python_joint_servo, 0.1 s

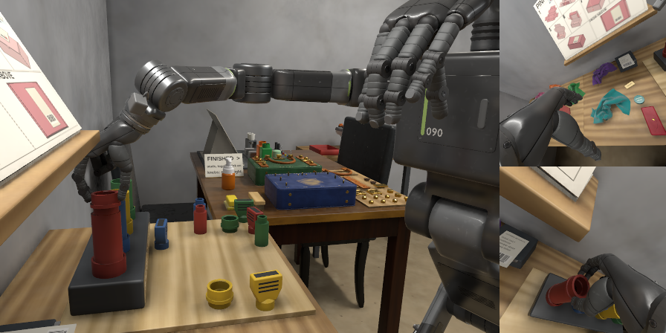R joints 93 33 -93 62 59 -70 65, 674 -297 224, 1 0 -100, 87 -50 0, 40, tips 15 18 124, 24 73 125, 6 73 125, -11 43 56, -22 42 51. L joints 99 42 -64 110 71 -102 61, 466 161 406, 0 0 -100, -100 0 0, 96, tips 15 12 123, 21 -106 124, 4 -106 125, -13 -107 122, -28 -104 102. Torso joints 335. Base. Camera 821 406 434, -54 -81 -22, -84 55 2
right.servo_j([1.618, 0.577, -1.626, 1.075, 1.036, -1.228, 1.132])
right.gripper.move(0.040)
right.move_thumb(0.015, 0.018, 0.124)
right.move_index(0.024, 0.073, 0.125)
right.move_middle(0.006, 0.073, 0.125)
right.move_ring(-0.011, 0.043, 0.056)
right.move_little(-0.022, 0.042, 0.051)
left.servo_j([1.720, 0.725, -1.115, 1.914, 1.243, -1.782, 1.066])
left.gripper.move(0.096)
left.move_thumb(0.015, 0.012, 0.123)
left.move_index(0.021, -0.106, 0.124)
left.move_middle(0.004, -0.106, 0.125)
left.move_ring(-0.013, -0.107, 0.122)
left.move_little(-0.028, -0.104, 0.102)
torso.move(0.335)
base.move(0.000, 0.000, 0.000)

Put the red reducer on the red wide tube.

right.servo_j([1.598, 0.574, -1.633, 1.071, 1.029, -1.216, 1.139])
right.gripper.move(0.025)
right.move_thumb(0.018, 0.048, 0.117)
right.move_index(0.023, 0.058, 0.122)
right.move_middle(0.005, 0.058, 0.120)
right.move_ring(-0.010, 0.043, 0.056)
right.move_little(-0.021, 0.041, 0.051)
left.servo_j([1.720, 0.722, -1.116, 1.908, 1.242, -1.781, 1.064])
